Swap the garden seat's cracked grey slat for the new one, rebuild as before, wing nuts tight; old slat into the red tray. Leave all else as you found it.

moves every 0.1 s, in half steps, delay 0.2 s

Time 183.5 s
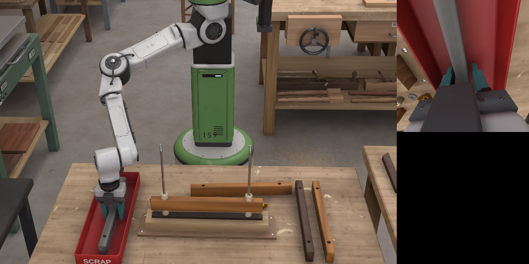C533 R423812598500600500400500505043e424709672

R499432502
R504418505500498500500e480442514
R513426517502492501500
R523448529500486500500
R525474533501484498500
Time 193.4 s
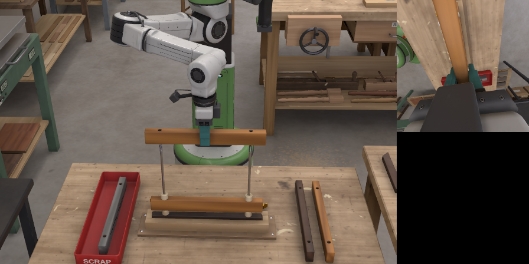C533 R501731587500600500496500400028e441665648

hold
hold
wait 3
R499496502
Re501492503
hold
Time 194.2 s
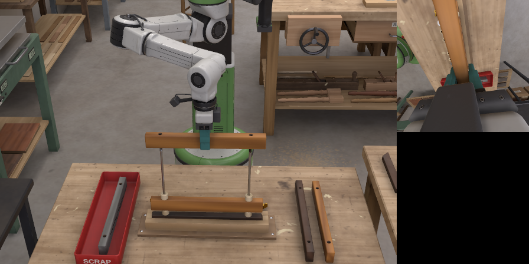C533 R501733587500600500496500400028e441665647

hold
hold
R502514501
R502534501
R500560500
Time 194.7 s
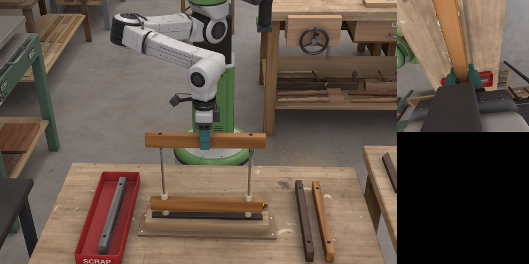C533 R501735587500600500495500400028e441665647

R500582500e499542490
R500596500e499552490
R500600500e501558489
R501600503e503558490
R501596503e501558494
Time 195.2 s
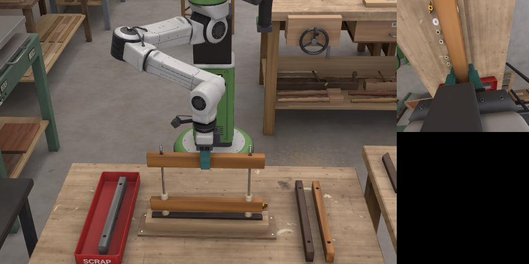C533 R501759587500600500496500400028e441678645

R500580500
R500564500
R499540502
R500522500
R500508500
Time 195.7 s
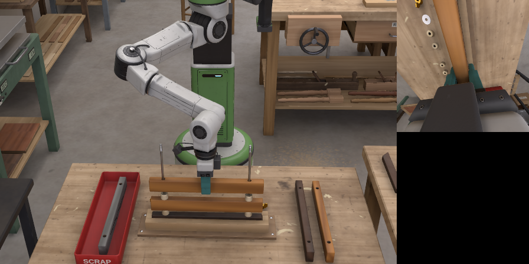C533 R501777587500600500496500400028e442691643

hold
hold
hold
R499500502500500500515
hold
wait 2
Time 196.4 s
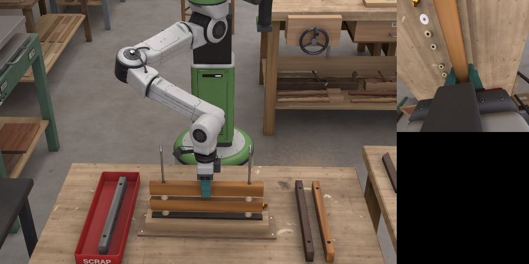C533 R501778587500600500496500400029e442692643

hold
hold
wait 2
R500482500e502484497
R500462500e497472501
R502434501e493458505
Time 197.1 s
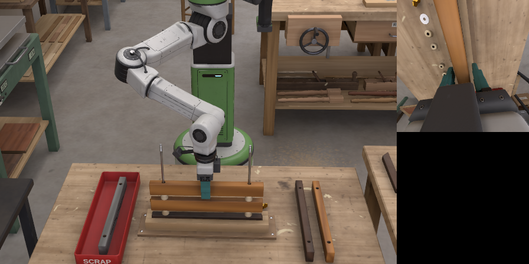C533 R501777587500600500495500400043e442691643

R501418505e493446508
R502424522501500503500
R504444541501500505500
R510470568500500512500
R514498589500500516500
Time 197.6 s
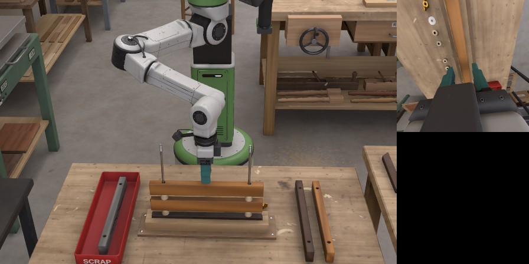C533 R502759591498600500496500400043e440678646

R516524590502500517500
R520548578503502520500e517508478
R524572555503500520500e537530459
R526588531501500519500e548552452
R525600512501500519500
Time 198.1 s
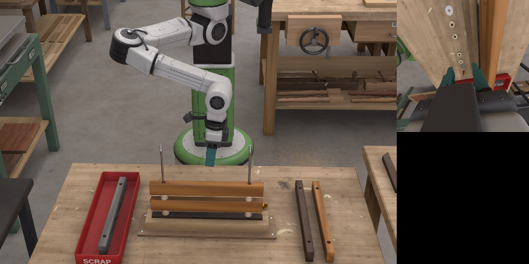C533 R506768612481598500495499400043e443679643

R523600499501500519500
R521596496501500519500e570566457
R518588497502500517500e568560465
R515566497502500513500e552546477
R510542499501500507500
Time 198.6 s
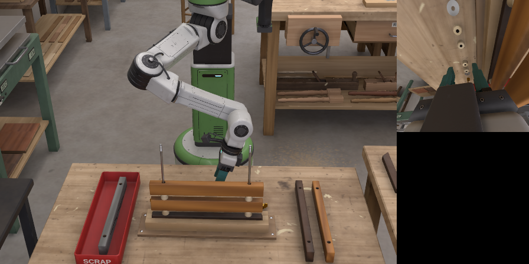C533 R512794613464593502495500400043e461697631

R505518499
hold
hold
hold
R500512500
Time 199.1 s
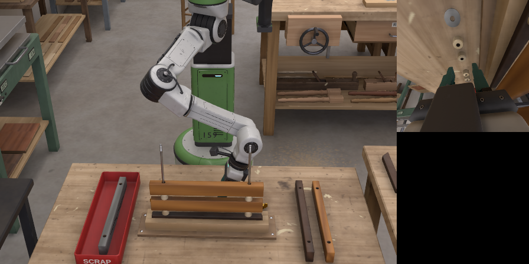C533 R514800613461592502495500400043e465701629

R500528500
R500544500
R500550500
R499542502
R499528502
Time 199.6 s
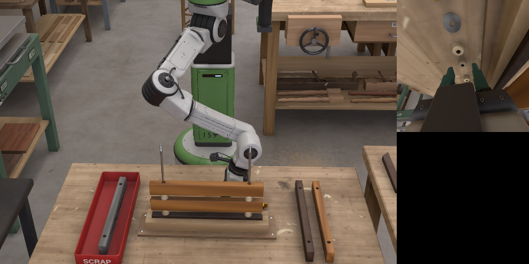C533 R514810613461592502495500400043e467708630

R500514500
hold
R500498500
R500498500499500502460
R500498500499500502460
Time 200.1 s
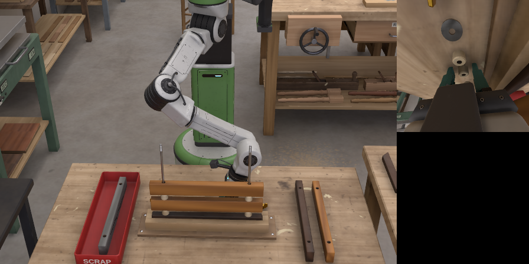C533 R514812613461592502495500400043e467710630

R500500500500500500460
hold
R500498500500500500466
R500498500
hold
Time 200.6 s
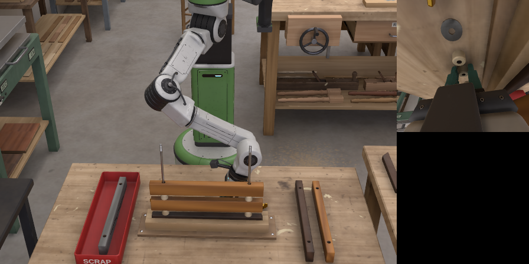C533 R514812613461592502495500400023e468710630

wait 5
R500482500e498482496
R500460500e491468495
R502432501e484452496
R502410501e481440496
R506396501e487430495
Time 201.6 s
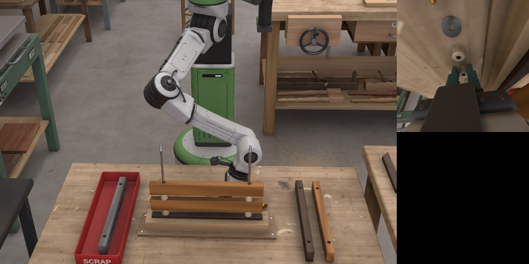C533 R514806613461592501495500400023e466704629

R513392501
R521392500
R525394500
R527394501e509432496
R529394502e511430497
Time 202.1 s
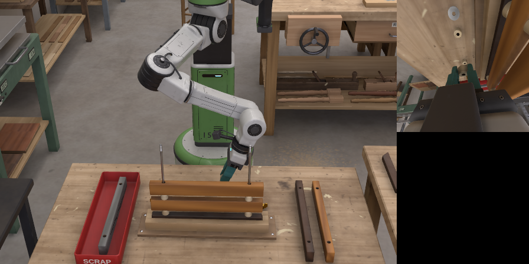C533 R517778613461592501495499400023e464686628

R529394502e514434499
R528396500e515436502
R528394500e516436504
R528394500e517434507
R528398488e524438507
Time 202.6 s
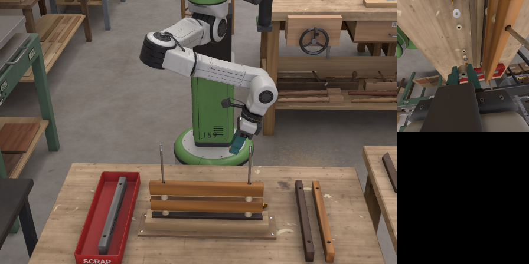C533 R525749613461592501495499400023e468668629

R528404470e528448504
R525424443e532468497
R522446421e537484491
R517472406
R513488408
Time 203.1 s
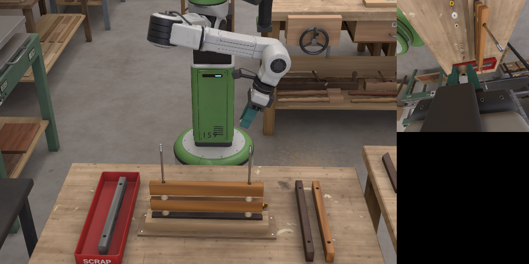C533 R532725604461592502495500400023e476656629

R507498428
R504502452
R502502476
hold
hold
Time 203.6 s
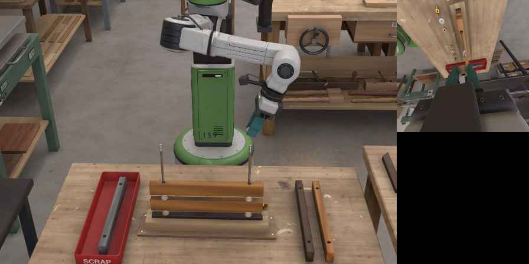C533 R535722585461592502495500400023e483660625

hold
hold
R500514500
R500528500e499510497
R500536500e499512497
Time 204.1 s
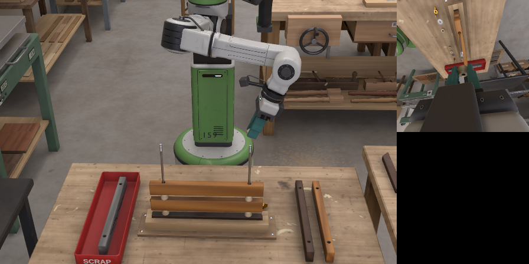C533 R535723585461592502495500400023e483661625

R499534502
R499528502
R500518500
hold
R500502500
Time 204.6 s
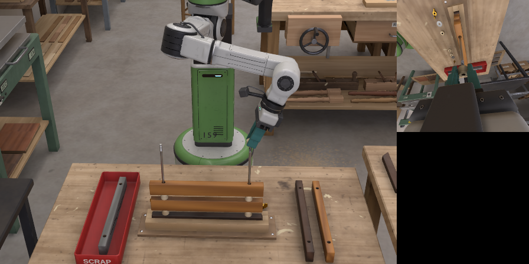C533 R535731585461592502495500400023e483664624

hold
hold
R500516500
R500536500
R500562500
R500582500e502542492
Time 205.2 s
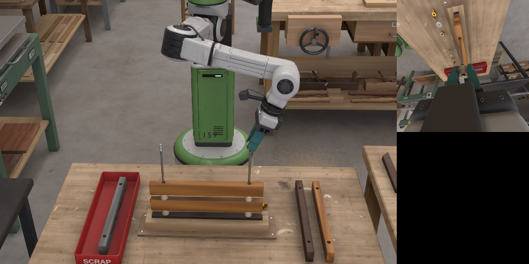C533 R535736585461592502495500400023e483667623

R500596500e505550491
R502598501e504556493
R501584503e506552494
R499564502e501538498
R500542500e500524500
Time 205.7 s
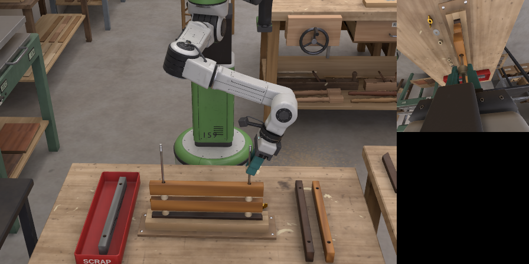C533 R535760585461592502495500400023e485681621

R500526500
hold
R500502500
hold
hold
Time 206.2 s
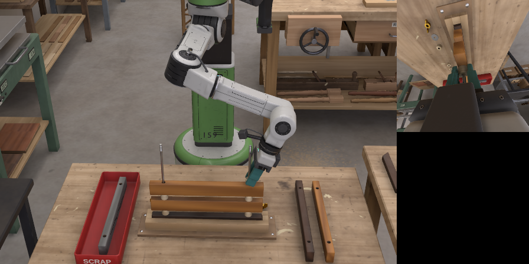C533 R535766585461592502495500400023e485685621

R500498500500500500520
hold
hold
hold
hold
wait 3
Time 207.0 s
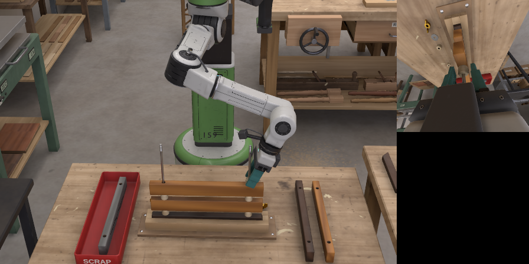C533 R535766585461592502495500400043e485685621

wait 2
R499482502
R499462502
R500434500
R500414500e492444507
R500398500e493438508
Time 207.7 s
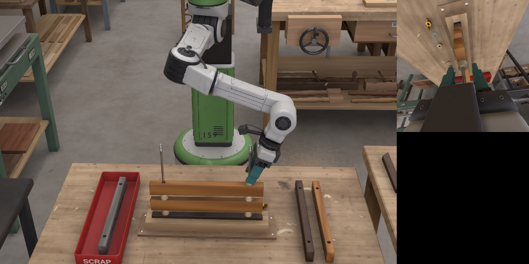C533 R535756585461592502495500400043e484681621

R502394501e494438510
R500396500e499442511
R498398503e497440514
R496414516e491448516
R492434534e481460517
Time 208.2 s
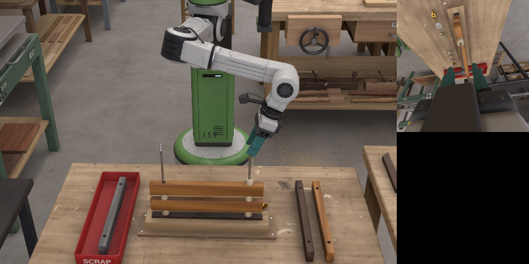C533 R535731585461592501495500400043e482664624

R484462560e468466521
R477486581e454472524
R469512591e447484525
R462532587e445498524
R455556571e446518518
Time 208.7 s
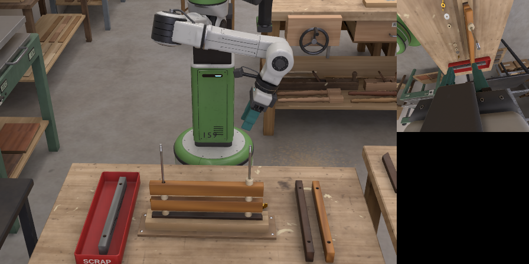C533 R530722602461592501496499400043e473655630

R453576549e450536511
R453588526e458548506
R455594511e463554504
R456596505e465556505
R455596502e469558505
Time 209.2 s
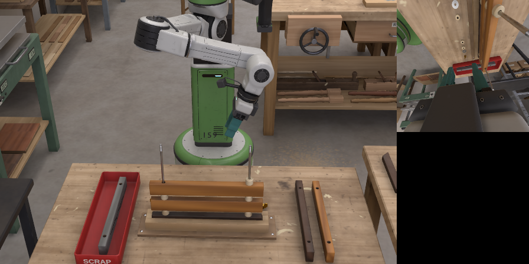C533 R517743613461592502495500400043e460665633

R456596500e471560506
R456596500e472560509
R456596500e472560512
R456596500e474558513
R456594500
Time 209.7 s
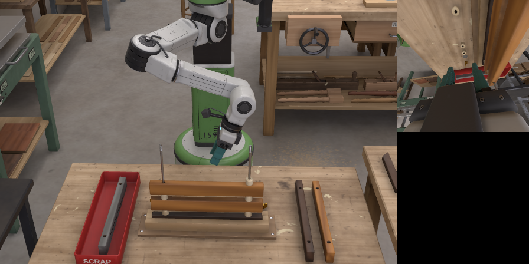C533 R505769614461592502495500400043e452681635

R455594502
R458590501
R462582502e487548515
R472562500e491532511
R482540499e497518505
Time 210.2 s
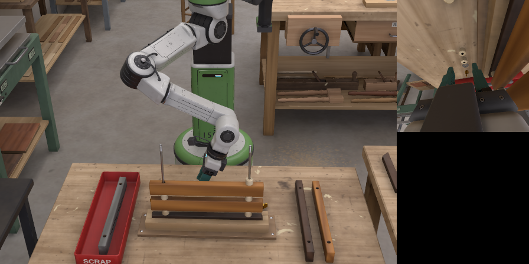C533 R494794614461592502495500400043e448697639

R491518500e495506504
Re495504504
hold
hold
R500512500
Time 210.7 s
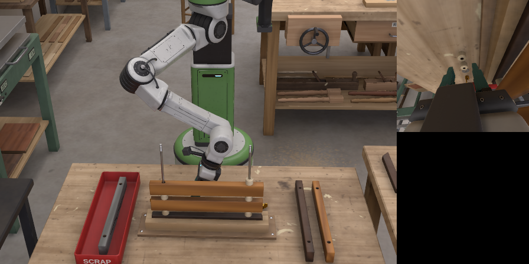C533 R491800614461592502495500400043e447699640

R500528500
R502544501
R502550501
R500542500
R500528500
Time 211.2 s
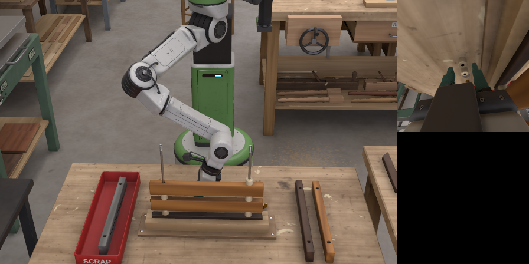C533 R491808614461592502495500400043e449706640

R500514500
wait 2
R499498502500500500460
R500498500500500500460
R500500500500500500460
hold
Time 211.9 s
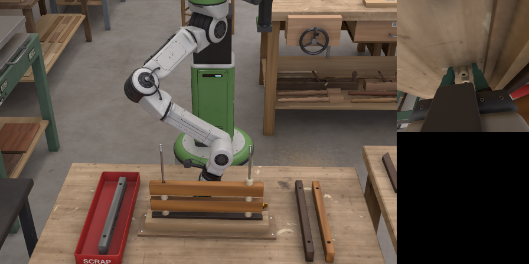C533 R491812614461592502495500400043e450709640

R500498500500500500461
R500498500
hold
hold
hold
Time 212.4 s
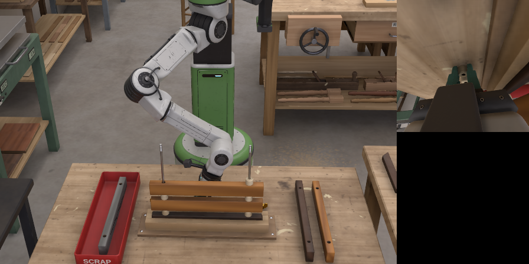C533 R491812614461592502495500400021e450709640

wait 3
R500482500e498482496
R500460500
R500430500
R497410501
R492396502e474424508
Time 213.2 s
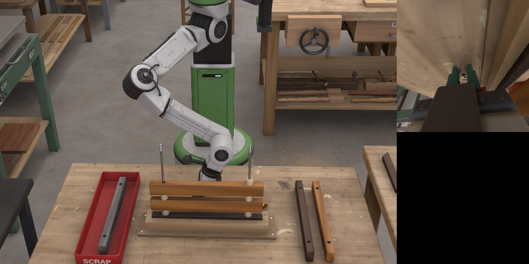C533 R491801614461592501495500400021e448702640

R485392503e474416513
R480392503e472414521
R475394504e473414526
R472394505
R473394503
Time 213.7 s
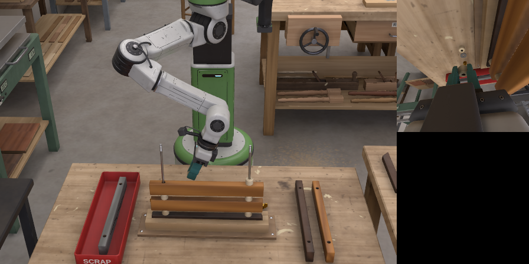C533 R486772614461592501496500400021e441680645

R473396503
R473394503
R474394506e478438550
R471396502e478454550
R469398489e487456543
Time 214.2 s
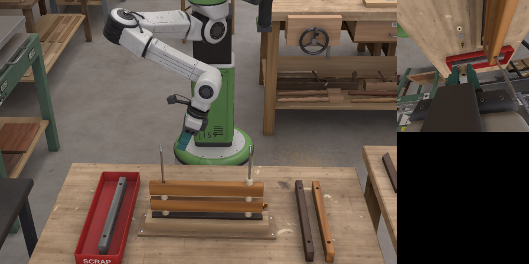C533 R480746615461592501496500400021e434660657

R469404473e494454535
R471424446e506470510
R470446423500500500500e514488487
R474472409e522500469
R475488410e525510459
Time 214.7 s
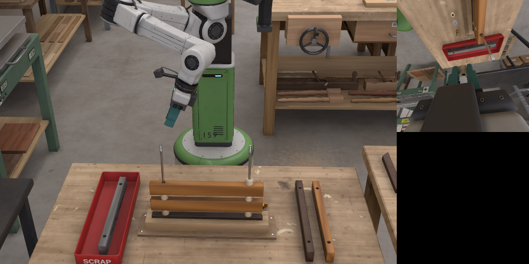C533 R471723602462592502495500400021e434651662

R483498428
R490500453
R495502476
hold
hold
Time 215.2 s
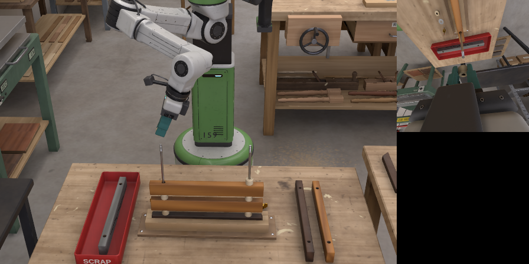C533 R468722588461592502495500400021e439654655

hold
R500514500
R500528500
R500536500
R501534503
R502526501
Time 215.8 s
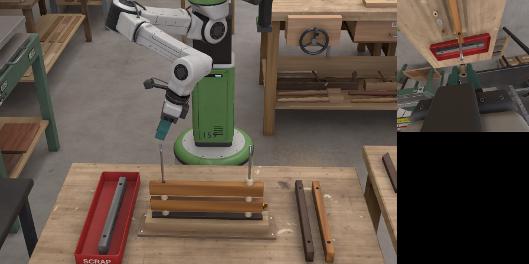C533 R468726588461592502496500400021e438657654

R500518500
R500510500
hold
hold
hold
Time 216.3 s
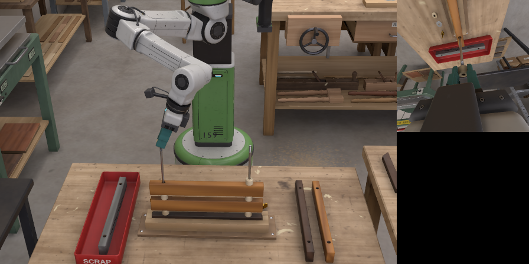C533 R468732588461592502496500400021e437660653

R500514500e501502498
R500536500e501512494
R499562502
R499582502
R500596500
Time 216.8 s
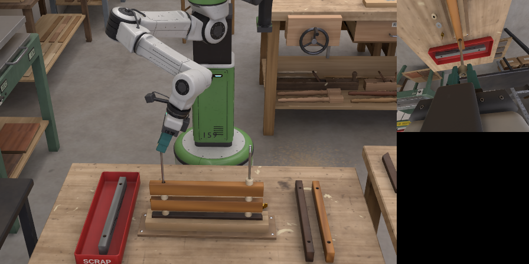C533 R467742588461592502495500400021e437664652

R500598500e499560486
R502586501e502548488
R502566501e503538490
R500542500
R500524500
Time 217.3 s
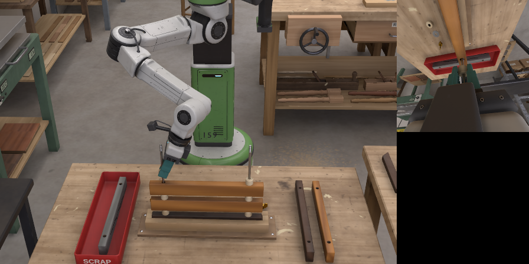C533 R468763588461592502495500400021e438678648

hold
R500502500
hold
hold
R499498502500500500522
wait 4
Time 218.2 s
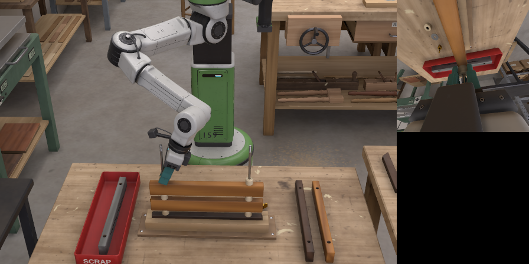C533 R467766588461592502495500400021e438680648

hold
hold
hold
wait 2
R500482500
R500460500
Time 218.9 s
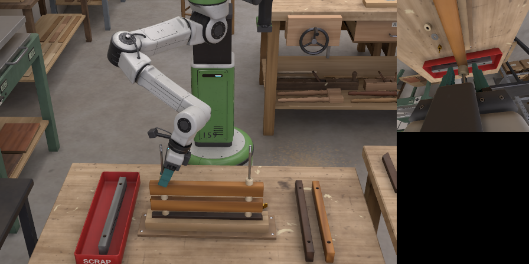C533 R467766588461592502495500400043e438680648

R500432500
R502412501e500440512
R500396500
R500392500
R500392500
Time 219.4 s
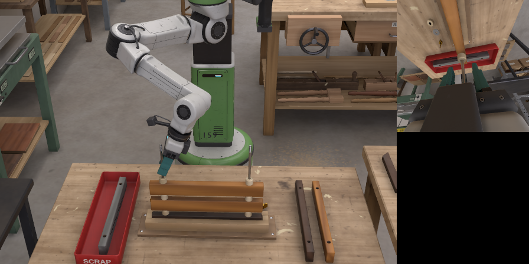C533 R468747588461592501496500400043e437668651

R504398500e510438515
R520416502500504500500
R539438504498508499500
R569466505498514496500
R590486508496522495500e541488464
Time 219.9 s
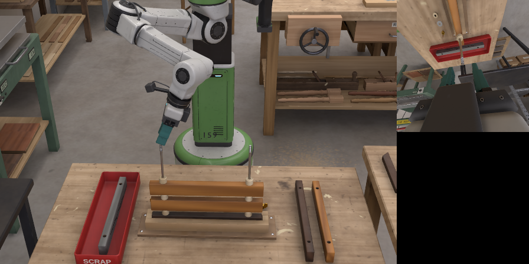C533 R472723589462592502493499400043e440654653

R603498508496526495500e551492455
R608500509496526495500e554496455
R611500508494526494500e558498455
R612500509494526494500e559498457
R610500510494526494500e562498459
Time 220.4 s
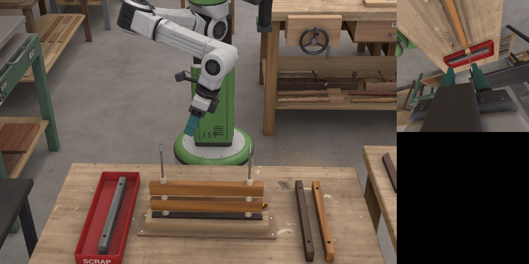C533 R499721591467594505471495405043e453652642

R610500510494526494500e566500461
R610500510494526494500e569500463
R611500508494526494500e571504464
R611500508494526494500e573502468
R611500508495526493500e575502474
